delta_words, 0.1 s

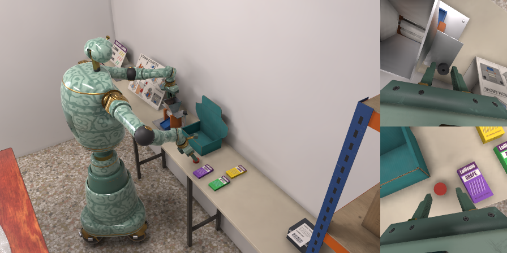R 20 1283 1472, 45 87 19, 40 -1 -92, 59. L -127 1201 1953, 2 100 -1, -71 2 70, 37. Base. Camera 1344, 0 59 81, 100 0 0

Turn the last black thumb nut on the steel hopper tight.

R right 0 tipaway 0 L up 1 away 1 cw 1 close 23 B500500500
